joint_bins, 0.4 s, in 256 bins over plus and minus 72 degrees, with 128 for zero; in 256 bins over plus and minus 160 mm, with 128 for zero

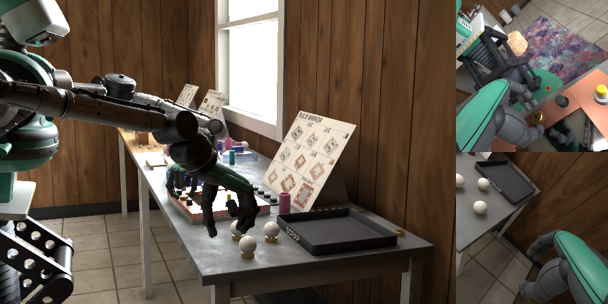R joints 44 104 -48 125 79 -40 24, 440 -368 913, 0 0 -100, 99 17 0, 43, tips 15 18 124, 24 76 126, 6 76 125, -10 40 66, -21 39 60. L joints 95 34 -108 68 116 -101 -145, 479 223 816, 0 0 -100, 100 6 0, 31, tips 15 -24 124, 23 -70 125, 7 -70 125, -10 -40 66, -21 -39 59. Torso joints 226. Base. Camera 189 -1207 1222, 28 94 -19, 96 -29 -1

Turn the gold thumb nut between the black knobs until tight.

128 128 128 128 128 128 128 115 128 128 128 128 128 128 128 128 128 128 128 128 128 128 128 125 151 134 142 146 162 188 81 128 128 128 128 128 128 128 128 128 128 128 128 128 128 128 129 128 128 128
